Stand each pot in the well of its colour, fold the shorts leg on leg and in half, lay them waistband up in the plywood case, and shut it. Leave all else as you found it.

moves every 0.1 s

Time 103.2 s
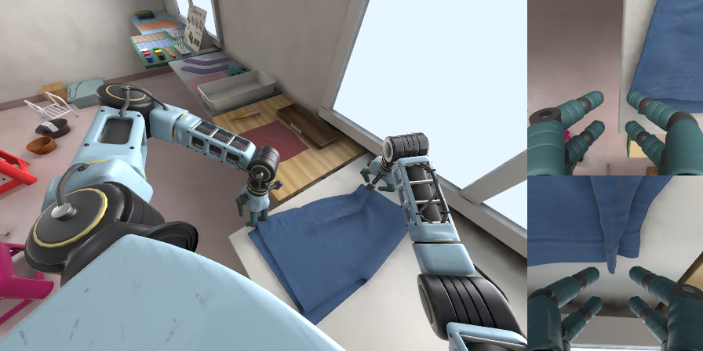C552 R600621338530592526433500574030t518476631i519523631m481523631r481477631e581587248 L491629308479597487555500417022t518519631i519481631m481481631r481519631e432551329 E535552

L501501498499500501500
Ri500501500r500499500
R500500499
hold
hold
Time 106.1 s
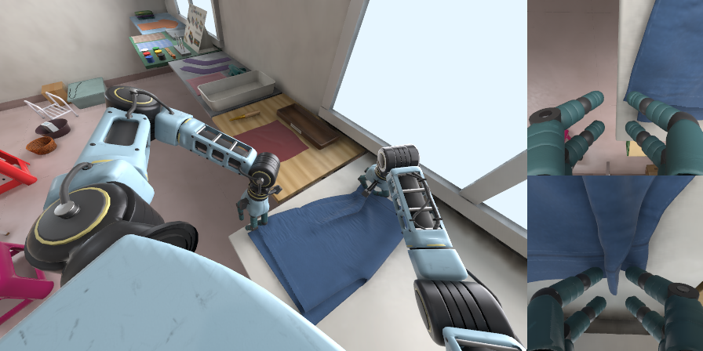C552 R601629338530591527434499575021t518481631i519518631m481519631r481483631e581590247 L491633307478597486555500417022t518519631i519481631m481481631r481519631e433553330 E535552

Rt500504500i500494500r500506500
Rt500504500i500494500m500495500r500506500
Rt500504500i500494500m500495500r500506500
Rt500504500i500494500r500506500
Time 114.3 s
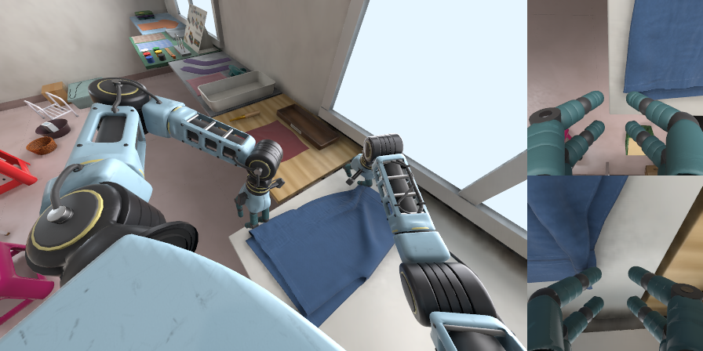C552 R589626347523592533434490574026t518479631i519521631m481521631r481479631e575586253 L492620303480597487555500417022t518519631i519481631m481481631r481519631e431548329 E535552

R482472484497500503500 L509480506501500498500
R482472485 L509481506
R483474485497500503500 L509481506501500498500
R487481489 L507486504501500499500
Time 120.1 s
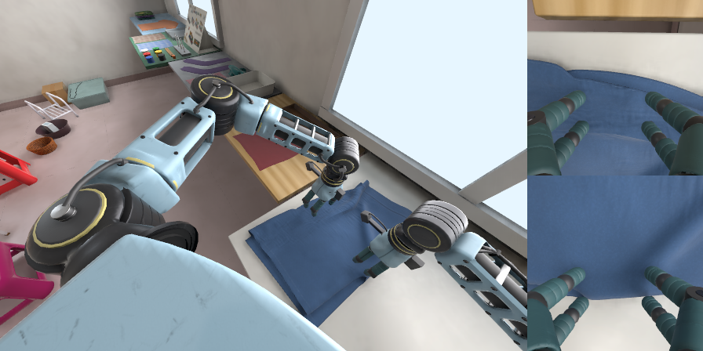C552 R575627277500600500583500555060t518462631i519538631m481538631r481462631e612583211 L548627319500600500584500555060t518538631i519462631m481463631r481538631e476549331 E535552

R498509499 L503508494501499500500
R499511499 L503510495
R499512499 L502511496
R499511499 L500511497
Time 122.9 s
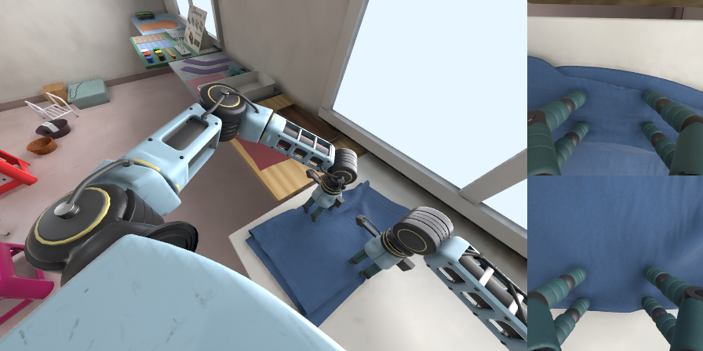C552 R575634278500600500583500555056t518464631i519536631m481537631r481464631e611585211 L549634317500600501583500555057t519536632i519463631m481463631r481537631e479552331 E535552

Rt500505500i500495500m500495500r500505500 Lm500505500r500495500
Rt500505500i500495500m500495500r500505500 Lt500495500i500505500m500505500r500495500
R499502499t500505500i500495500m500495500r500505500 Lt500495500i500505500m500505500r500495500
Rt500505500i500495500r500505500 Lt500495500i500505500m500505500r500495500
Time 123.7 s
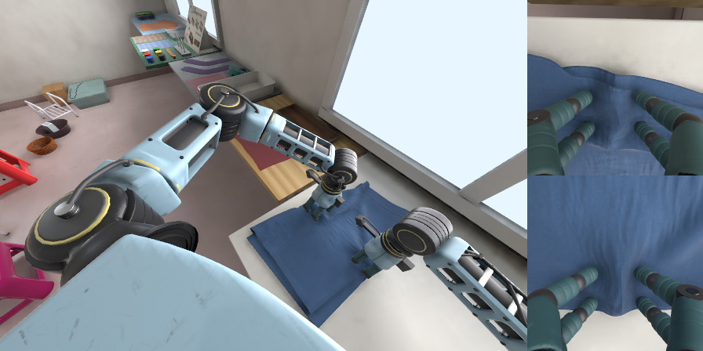C552 R575634278500600500583500555036t518475631i519527631m481531631r481472631e611586211 L549634317500600501583500556041t519526632i519469631m481469631r481529631e479552331 E535552

R500503500t500505500i500495500m500495500r500505500 Lt500494500i500505500m500499500r500495500
Rt500505500i500495500m500495500r500505500 Lt500493500i500505500r500495500
Rt500505500i500495500m500495500r500505500 L499502499t500493499i500506500r500495500
Rt500505500i500495500m500495500r500505500 Lt500493499r500495500
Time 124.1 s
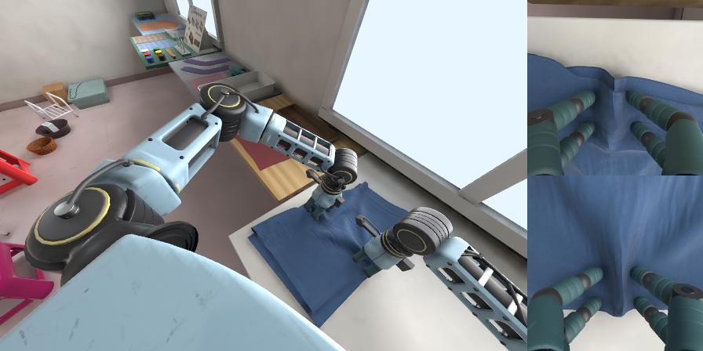C552 R575634278500600500583500555026t518480631i519522631m481528631r481477631e611586211 L549634317500600501583500556030t519518631i519472631m481469631r481525631e479552331 E535552

R499502499t500505500i500494500m500500501r500506500 L499503500t500494500i500506500r500495500
Rt500505500i500494500m500501500r500506500 Lt500495500i500506500r500495500
Rt500506500i500494500r500506500 Lt500495500i500506500r500495500
R500503500t500506500i500493500r500506500 Lt500494500i500506500r500495500
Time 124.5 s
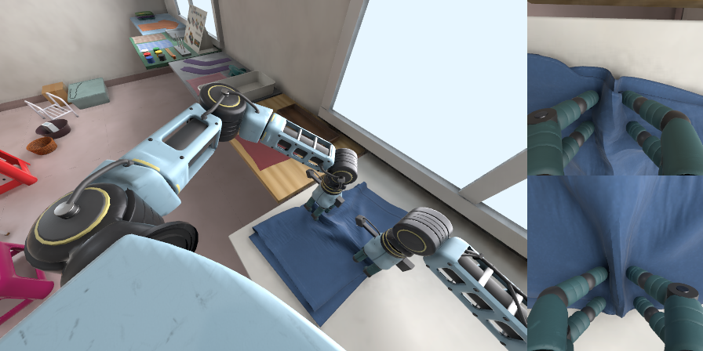C552 R575634278500600500583500555018t518485632i519519632m481528631r481482632e611586211 L549634317500600501583500556022t519513631i519475632m481469631r481520631e479552331 E535552

R500503500t500506499i500493499r500506499 Lt500494500i500507499r500495500
Rt500507499i500492499r500506499 Lt500494500i500507499r500495500
Ri500497499r500506500 L499503500t500494499i500507499r500495500
Rt500501500r500505500 Lt500494499r500495500
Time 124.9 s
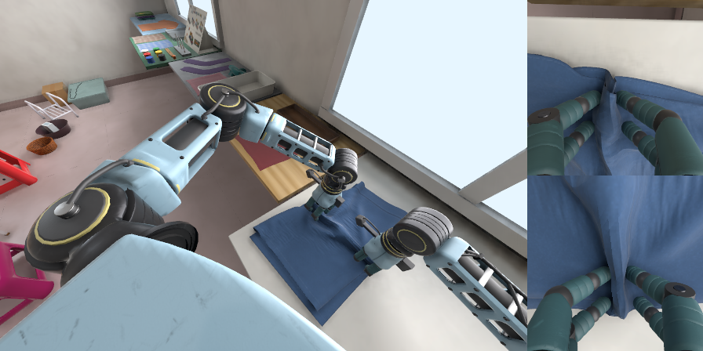C552 R575634278500600501583499555012t518489632i519517632m481528631r481487631e611586211 L549634317500600501583500556012t519507632i519478632m481469631r481515631e479552331 E535552

Rr500505500 Lt500494499i500507499r500495500
R500502499r500506499 Lt500495500i500502499r500495500
Rr500507499 Lr500495500
Lt500500499r500495500
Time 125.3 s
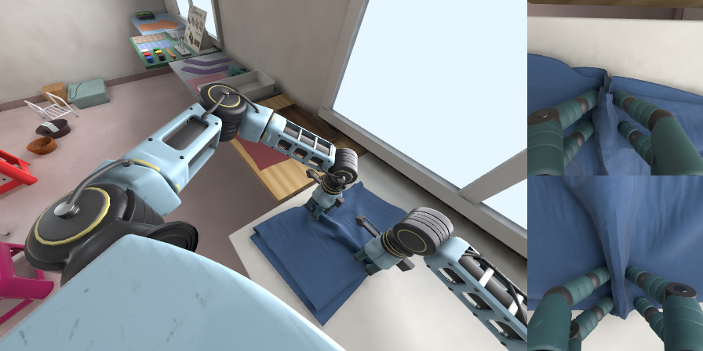C552 R575634278500600501583500555013t518489632i519518632m481528631r481492632e611586211 L549634317500600501583500556009t519503632i519477632m481469631r481510631e479552331 E535552

Rr500506499 Li500502499r500494499
R499503499r500506499 Li500501499
Rr500507499 L499502499i500501500r500494500
Rt500502499m500499500r500503499
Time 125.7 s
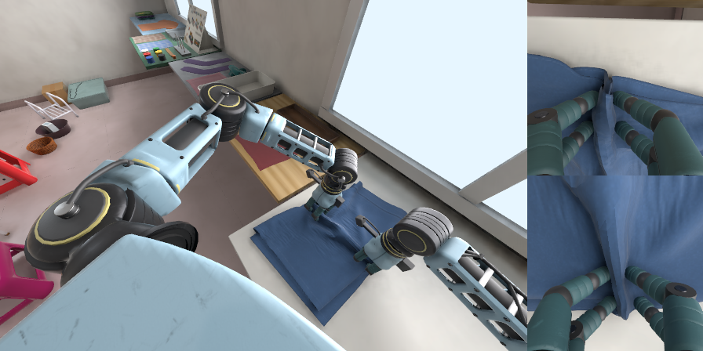C552 R575634278500600501583500555012t518489632i519518632m481529631r481495632e611586211 L549634317500600501583500556010t519504631i519477631m481469631r481507632e479552331 E535552

Rt500511495i500483493m500485497r500515492 Li500501500r500494500
R500503500t500519490i500470485m500471490r500526482 Lt500497498i500507498m500507499r500493496
Rt500523487i500463478m500464484r500532475 Lt500488493i500521492m500522494r500480488
Rr500529478 Lt500481488i500533484m500534487r500471478
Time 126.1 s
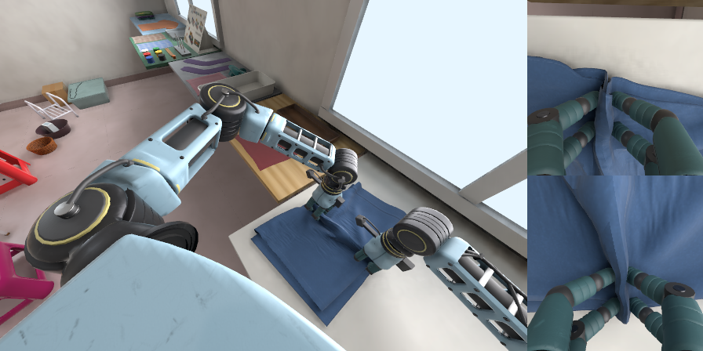C552 R575634278500600501583499555003t518494629i519514630m481521629r481500629e611586211 L549634317500600500583500556004t519501629i519480630m481476630r481500629e479552331 E535552

Rm500470486 L499502500t500480487i500534482m500534485r500470477
Lt500481488m500530487r500473479
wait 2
R500502499 L499501501
R500501499 L499500501
R500500499 L499499501
R499500499 L499498500
R499499499
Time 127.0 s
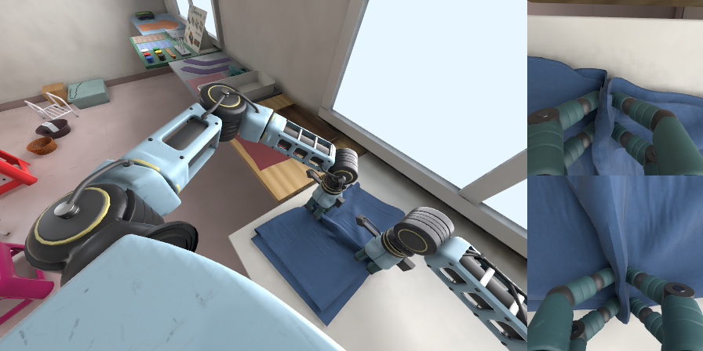C552 R575634278500600501583500555003t518494629i519514630m481520629r481500629e611585211 L549634317500600500583500556003t519501629i519481630m481478629r481499628e479552331 E535552

L498498500
R500499499 L498498500
R500499499 L499498500
R500496499 L499496500
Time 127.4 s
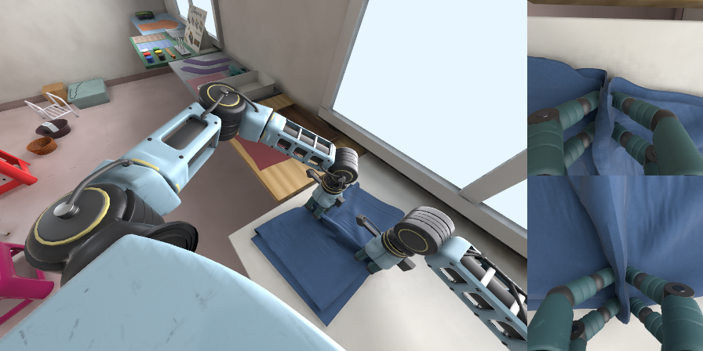C552 R575633278500600500583500555003t518494629i519513630m481520629r481500629e611585211 L549633317500600500583500556003t519501629i519481630m481478629r481499628e479552331 E535552

R500493499 L499493500
R500489499 L499488500
R499485499 L499484500
R499479499 L499479500
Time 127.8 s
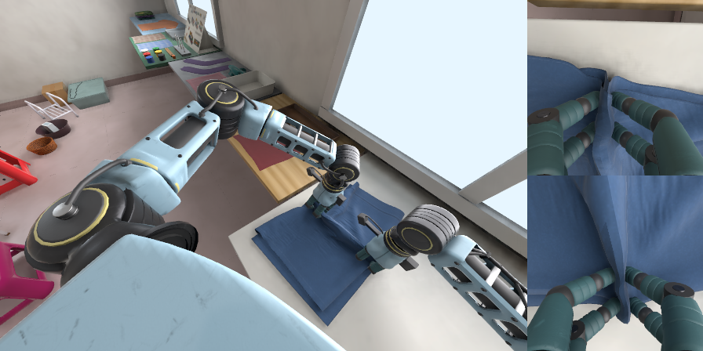C552 R575631277500600500583500555003t518494629i519513630m481520629r481500629e611585211 L549631317500600501583500556003t519501629i519481630m481478629r481499628e478550331 E535552

R499475499 L499474499
R500470499e506486508 L499470499
R500467500e509479509 L499466500
R500464500e511473510 L499464500
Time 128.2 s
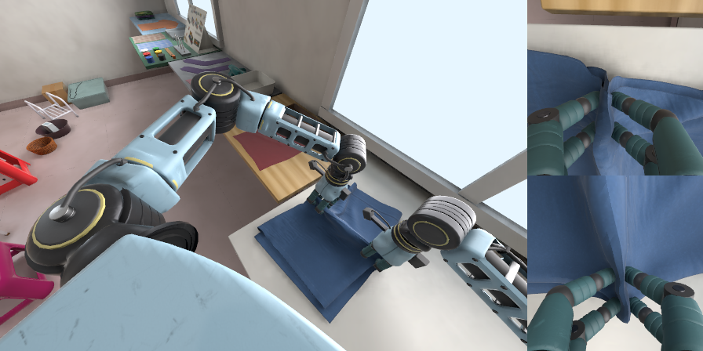C552 R575622277500600500583500555003t518494629i519513630m481520629r481500629e613581213 L549622317500600501583500556003t519501629i519481630m481478629r481499628e477546331 E535552

R500462500e511470510 L499462500
R499461499e510469510 L499461499
R499461499e509468509 L499460499
R499461499e508468508 L499460499
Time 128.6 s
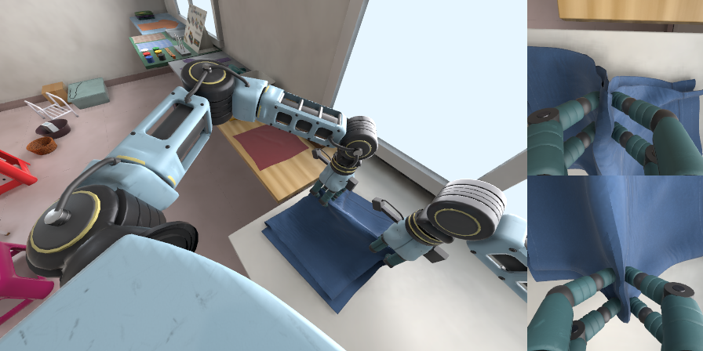C552 R575610278500600501583500555003t518494629i519513630m481520629r481500629e616572215 L549610317500600501583500556003t519501629i519481630m481478629r481499628e475541331 E535552

R499460499e506467509 L499460500
R499460499e506467507 L499460500
R500460499e504466507 L498461500
R500462499e504467504 L499461500
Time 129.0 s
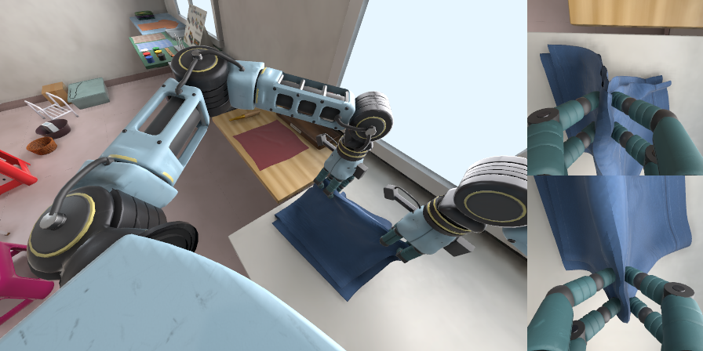C552 R575600278500600501583500555003t518494629i519513630m481520629r481500629e618562217 L549600317500600501583500556003t519501629i519481630m481478629r481499628e474536330 E535552

R500463499e503466503 L499463499
R499466499e502467503 L499466499
R499470499e501469502 L499470499e500494498
R499476499e500475501 L499475500e499490497
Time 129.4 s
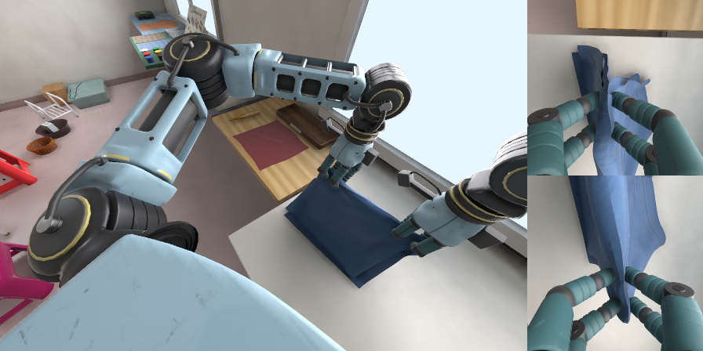C552 R575587278500600500583500555003t518494629i519513630m481520629r481500629e619551218 L549588317500600501583500556003t519501629i519481630m481478629r481499628e473532329 E535552

R499481499e499480501 L499481500
R499488499 L499488500
hold
hold
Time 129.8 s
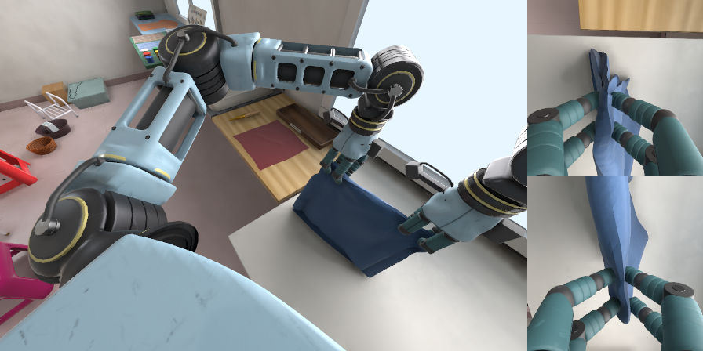C552 R575583278500600500583500555003t518494629i519513630m481520629r481500629e619546218 L549583317500600501583500556003t519501629i519481630m481478629r481499628e473529329 E535552

hold
hold
hold
hold
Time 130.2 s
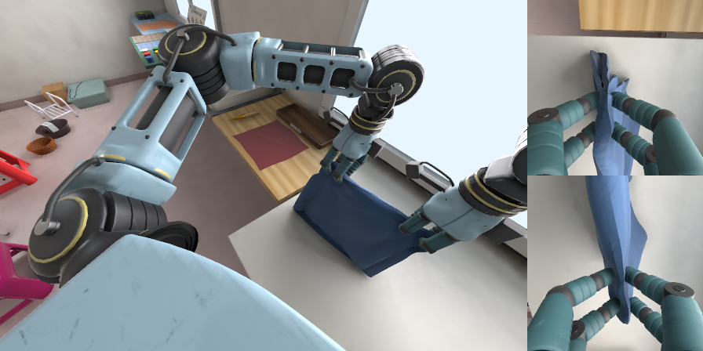C552 R575583278500600500583500555003t518494629i519513630m481520629r481500629e619546218 L549583317500600501583500556003t519501629i519481630m481478629r481499628e473529329 E535552

hold
hold
L499498499
R499495499e500495501 L499494499e500496501
R499488499e500488501 L499487499e500489501
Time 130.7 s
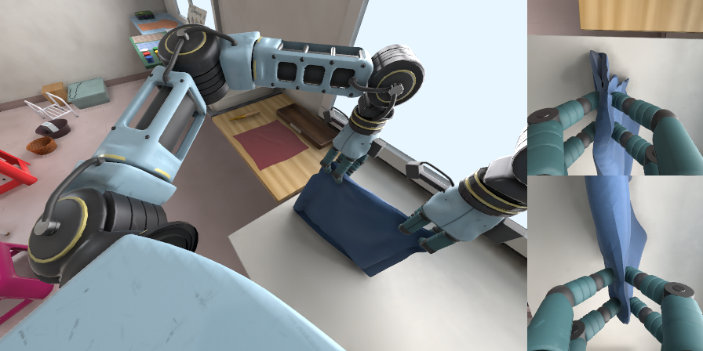C552 R575583278500600500583500555003t518494629i519513630m481520629r481500629e619546218 L549583317500600501583500556003t519501629i519481630m481478629r481499628e473529329 E535552

R499478499e500478501 L498478499e500480501
R499470499e500471501 L498470499e499472500
R499463499e499467502 L498463499e500468499
R499463499e499468502 L499464500e500468499
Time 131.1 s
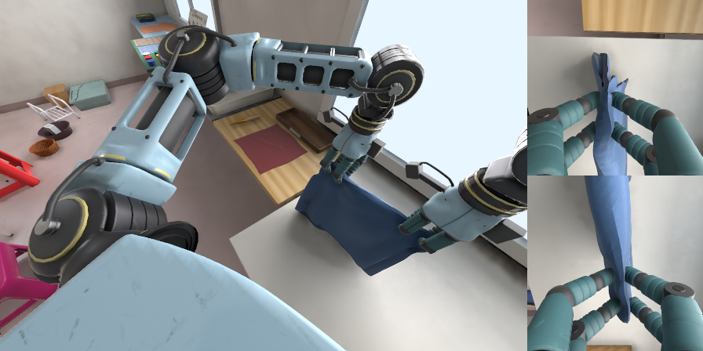C552 R575583278500600500583500555003t518494629i519513630m481520629r481500629e619546218 L549583317500600501583500556003t519501629i519481630m481478629r481499628e473529329 E535552

R500466499e499470502 L499466500e500470500
R500467499e500469501 L499467500e500470500
R500468499e500469501 L499468499e500470500
R499469499e500470501 L499469499e500470500
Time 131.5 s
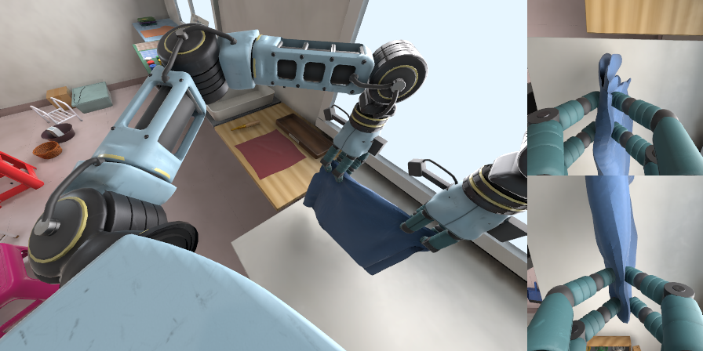C552 R575581278500600500583500555003t518494629i519513630m481520629r481500629e619546218 L549582317500600501583500556003t519501629i519481630m481478629r481499628e473529328 E535552

R499470499e500470501 L499470499e500471500
R499472499e500472501 L499472500e500472500
R499477499e500474500 L499476500e500474501
R499485499e500482500 Le500482501
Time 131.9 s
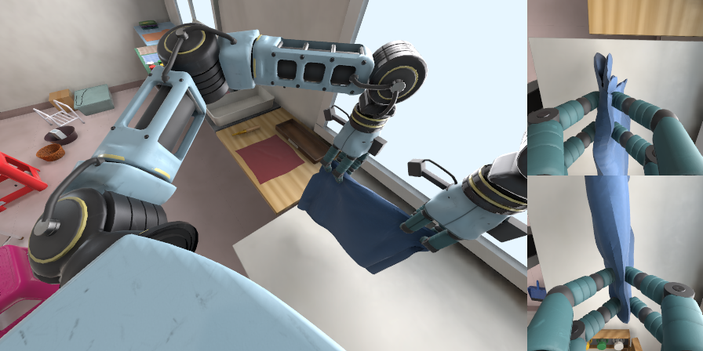C552 R575582278500600500583500555003t518494629i519513630m481520629r481500629e619546218 L549582317500600501583500556003t519501629i519481630m481478629r481499628e473529328 E535552

hold
hold
hold
hold
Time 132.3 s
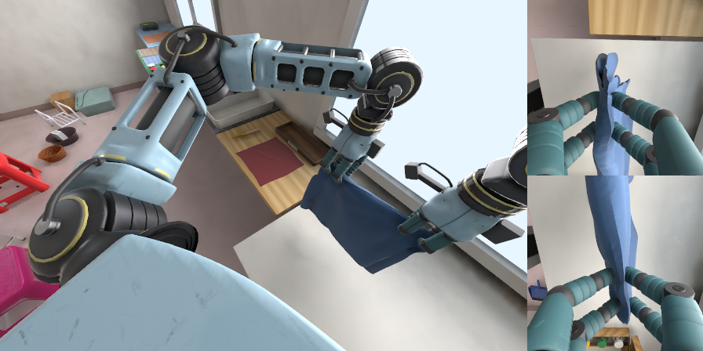C552 R575583278500600500583500555003t518494629i519513630m481520629r481500629e619547218 L549584317500600501583500556003t519501629i519481630m481478629r481499628e473530329 E535552

B500500499
B500497495
B500492486
B500486476
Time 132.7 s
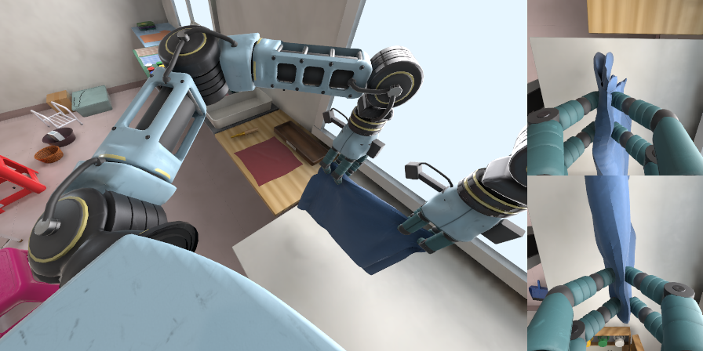C553 R575583277500600500583500555003t518494629i519513630m481520629r481500629e620546217 L549583317500600500583500556003t519501629i519481630m481478629r481499628e474530328 E535552

L502498497 B500481466
B500476458
R502499497 B499471449
B499466441
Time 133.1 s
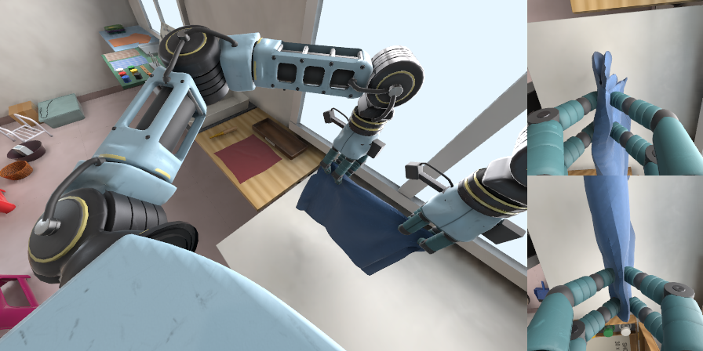C553 R575583277500600500583500555003t518494629i519513630m481520629r481500629e620546214 L549583317500600500583500556003t519501629i519481630m481478629r481499628e477530328 E535552

B498463434
B498460428
B498457423
B498454419
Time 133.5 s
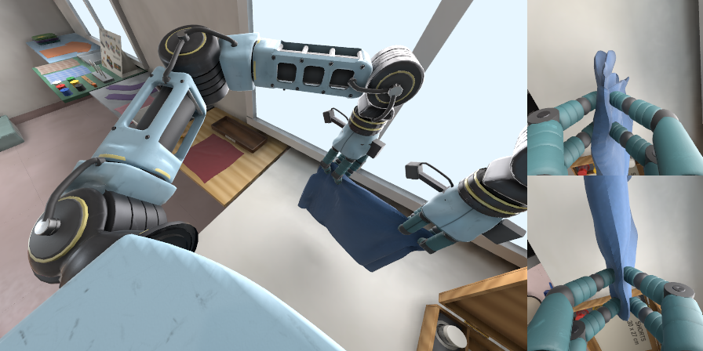C553 R575583277500600500583500555003t517495629i519513630m481520629r481501629e619546217 L549583317500600500583500556003t519501629i519481630m481478629r481499628e473529328 E535552

B497452416
B497451414
B497451414
B497452414
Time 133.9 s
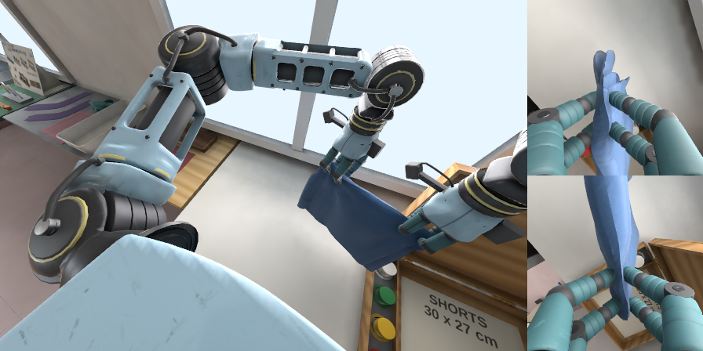C552 R575583277500600500583500555003t517495629i519513630m481520630r481501629e618546217 L549583317500600501583500556003t519501629i519481630m481478629r481499628e473529328 E535552

B497453416
B498454418
Rt502519489 B498456423
Lt499481488 B498459427
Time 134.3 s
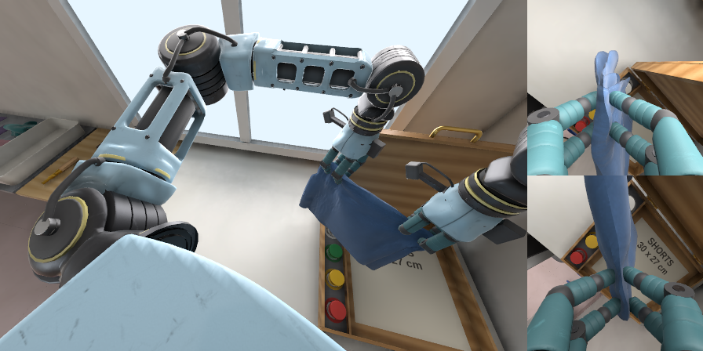C552 R575583277500600500583500555003t517495629i519513630m481520630r481501629e618546218 L549583317499600501583500556003t519501629i519481630m481478629r481499628e473529328 E535552

B498463433
B499466440
B499471448
B499475456
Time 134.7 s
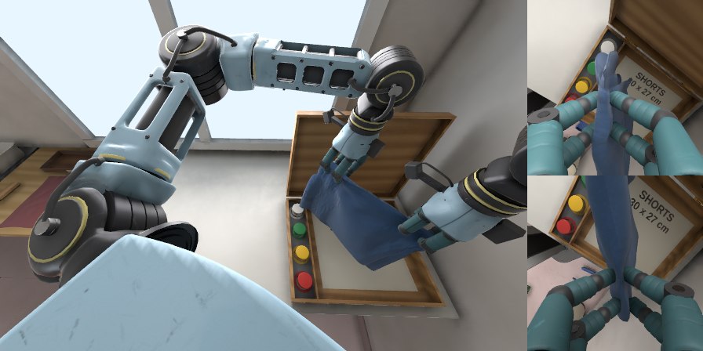C552 R574583278500600500583500555002t517495629i519513630m481520629r481501629e618546218 L549583317499600501583500556003t519501629i519481630m481478629r481499628e472530329 E535552

B500480465
B500485475
B500492485
B500497493
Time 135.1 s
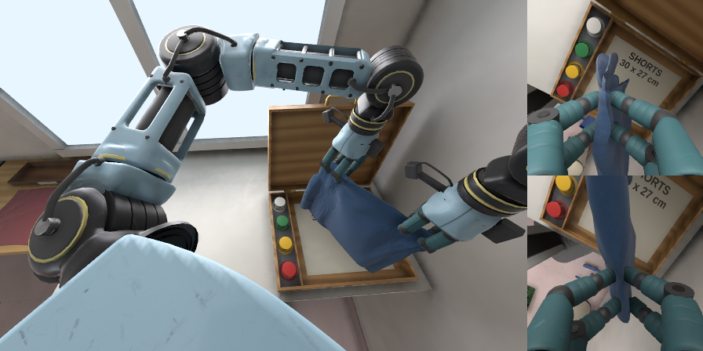C552 R574583278499600500583500555002t517495629i519513630m481520629r481501629e618546218 L549583317499600501583500556003t519501629i519481630m481479629r481499628e473530329 E535552

hold
hold
hold
hold
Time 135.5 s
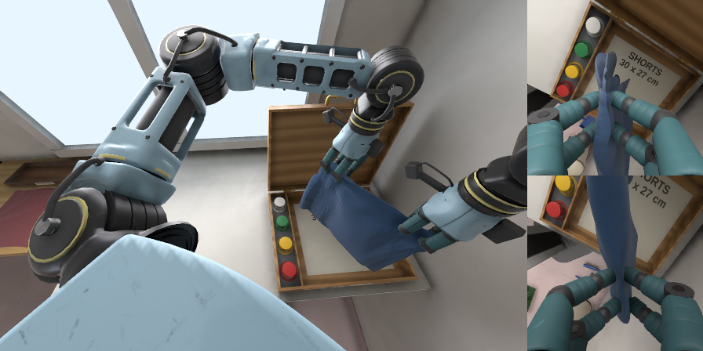C552 R575583278500600500583500555002t517495629i519513630m481520629r481501629e619546218 L549583317500600500583500556003t519501629i519481630m481479629r481499628e474530328 E535552

hold
hold
hold
hold
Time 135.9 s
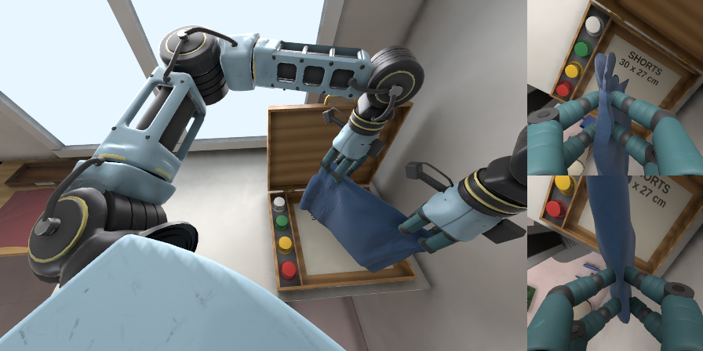C552 R575583278500600500583500555002t517495629i519513630m481520629r481501629e619546218 L549583317500600501583500556003t519501629i519481630m481479629r481499628e473530329 E535552

E491500
L499499499 E466499
E432497
E399495
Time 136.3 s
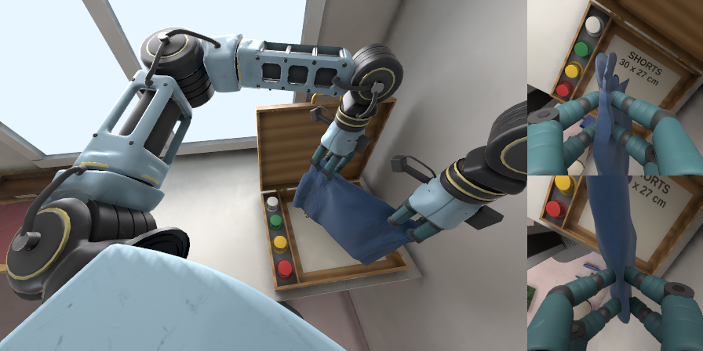C552 R569583285500600500577500564002t517495629i519513630m481520629r481501629e619547230 L540583321500600501577500564003t519501629i519481630m481479629r481499628e463530325 E529552

E378494
E375494
E390495
E423497
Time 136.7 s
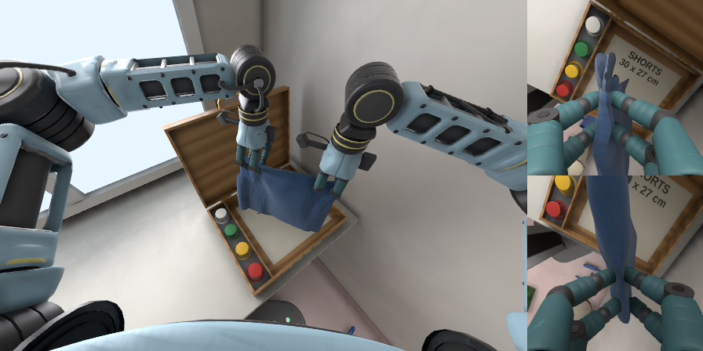C551 R535584309500600500538500593002t517495629i519513630m481520629r481501629e605547285 L491584327499600500537500593003t519501629i519481630m481479629r481499628e422530294 E501550

hold
hold
hold
hold
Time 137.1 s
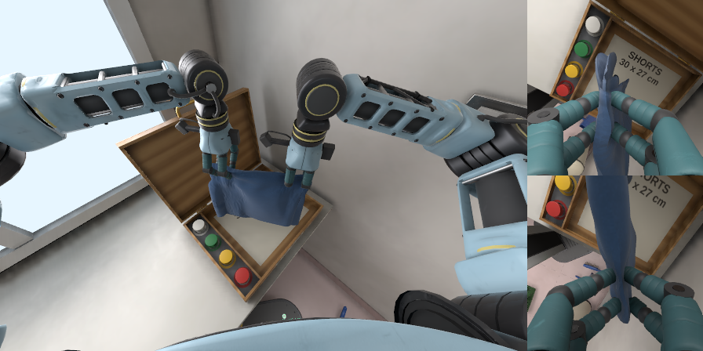C551 R522584313500600500524500597002t517495629i519513630m481520629r481501629e595547299 L477584325499600500523500597003t519501629i519481630m481479629r481499628e413530282 E492550

hold
hold
hold
hold
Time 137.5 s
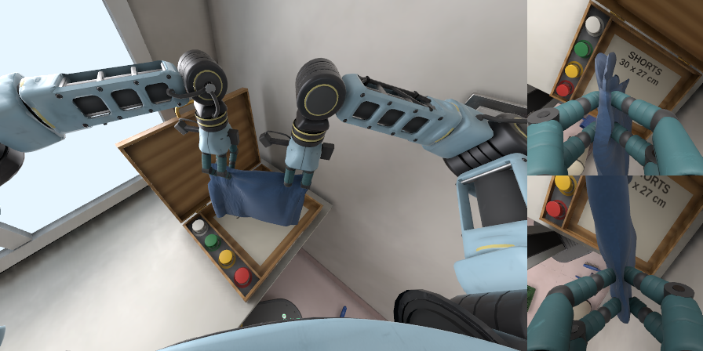C551 R522584313500600500523500597002t517495629i519513630m481520629r481501629e595547299 L477584324499600500523500597003t519501629i519481630m481479629r481499628e413530282 E492550

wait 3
R499500501500499500500 L499499499500499500500
R499500503501498499500 L498499499500499499500
R498500507501496499500 L496499500501497499500
R498499510502495499500 L495499501501495499500
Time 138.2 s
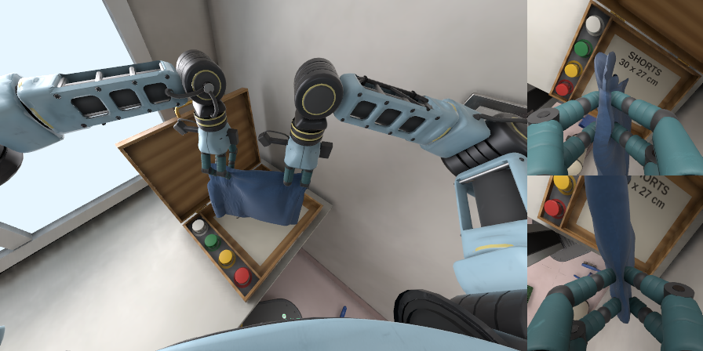C551 R522584314500600500522500598002t517495629i519513630m481520629r481501629e594547300 L476584325500600500522500598003t519501629i519481630m481479629r481499628e413530282 E492550

R497499513502493500500 L494499501502493499500
R497499516502491500500 L493499501502491499500
R496499520503489500500 L493499502503489500500
R494499524503487499500 L492499503503487500500
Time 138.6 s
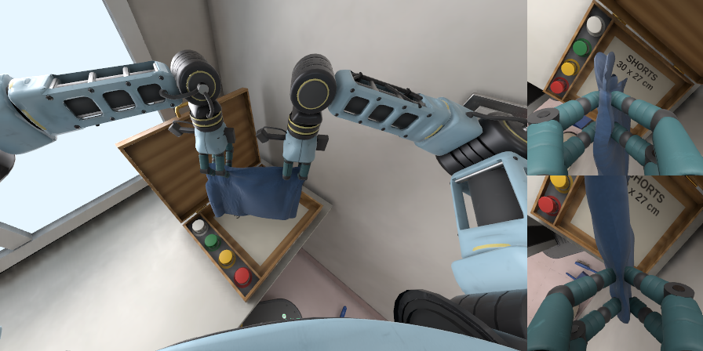C551 R521584320500600502511498599002t518495629i519514630m481520629r481501629e593547301 L474584326500600503511497599003t519501629i519481630m481479629r481499628e411530281 E492550

R493499528504485499500 L491499504504485500500
R492499531504483500500 L490499504504484500500
R491499533505482500500 L490499504504483500500
R490499534505482500500 L491499504504482500500
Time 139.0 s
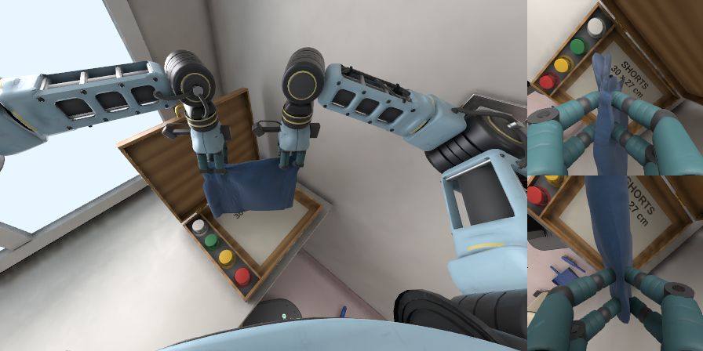C551 R519584329500600505496495600002t518495629i519514631m481520629r481501629e589547302 L472584327500600506496494600003t519501629i519481630m481479629r481499628e409530279 E492550

R489499534505482500500 L492499504504482500500
R489499534505482501500 L493499504504482501500
R488499534505482501500 L494499504504482501500
R487500534505481501500 L495499504504482501500
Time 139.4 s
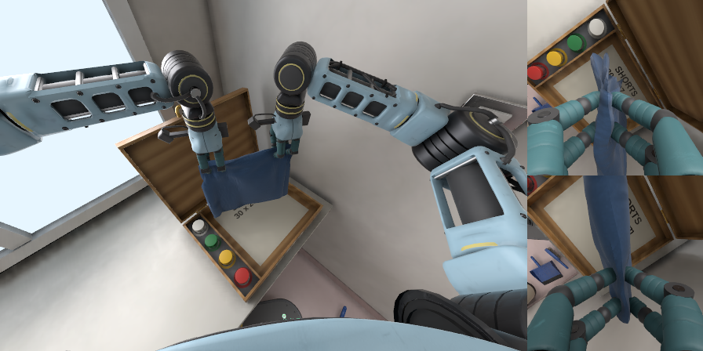C551 R515584341497599510475490596003t518495629i519514631m481520629r481501629e584547304 L469584329497599510475489596003t518501629i519481630m481479629r481499628e409529279 E492550

R487500534505481501500 L496500505504482501500
R486502534505481502500e483498505 L496501505504482501500
R485503533505482502500 L496503506504481502500
R485504533505482502500t500519489 L497505506504481502500
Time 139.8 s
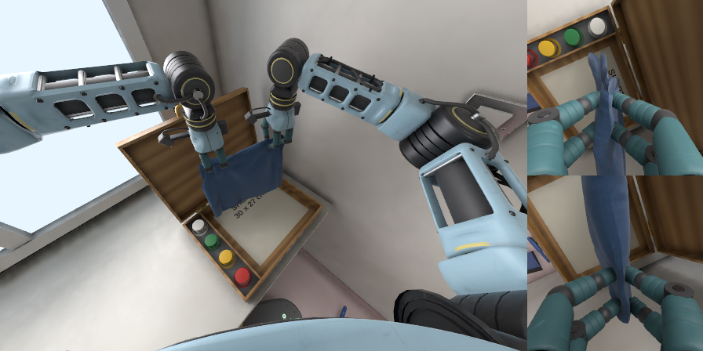C551 R510584352493599513457486589002t518495629i519514631m481520629r481501629e579547306 L468584331493599513457485589003t518501629i519481630m481479629r481499628e409528279 E492550

R484506533505482502500 L498506506504481502500
R483507533505481502500 L499507506504482502500
R483509532505481503500 L500508507504482502500e510497505
R482509531505481503500 L500509507504482502500
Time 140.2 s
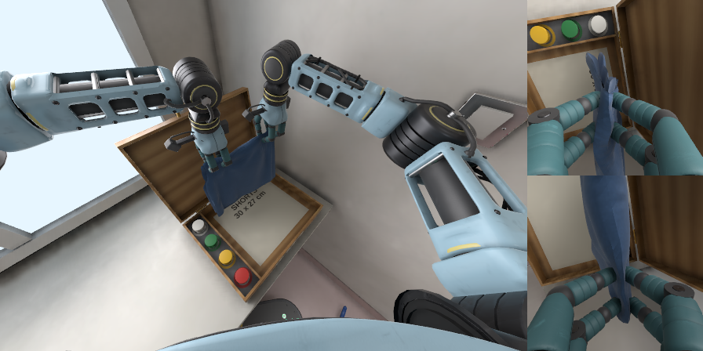C551 R505587362489598515441481578002t518495629i519514631m481520629r481501628e572547308 L468587334488598515441481578003t518501629i519481630m481479629r481499628e412528280 E492550

R483509529504483503500 L500509507503483503500
R484509527504484503500 L501509507503485503500
R487508522504488503500 L499509507503489502500
R490508518 L498508508503493502500
